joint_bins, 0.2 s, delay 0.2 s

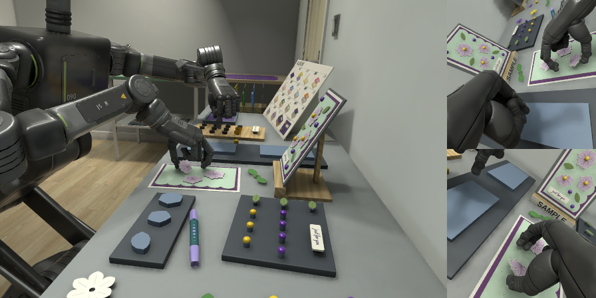R joints 77 44 -73 125 44 -71 67, 474 -68 23, 3 20 -98, 95 29 8, 50, tips 15 14 125, 24 79 125, 7 79 125, -10 40 66, -21 39 59. L joints 83 46 -65 114 73 -64 19, 503 84 90, 5 -11 -99, -67 74 -12, 0, tips 21 -44 80, 17 -48 124, 7 -44 74, -10 -40 66, -22 -39 60. Torso joints 179. Base. Camera 763 -785 325, -26 91 -32, 96 28 3

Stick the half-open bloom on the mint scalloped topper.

122 131 133 129 126 133 139 133 128 128 128 128 128 128 128 128 128 128 128 128 128 128 128 117 121 127 136 104 139 147 0 128 128 128 128 128 128 128 128 128 128 128 128 128 128 128 128 128 128 128
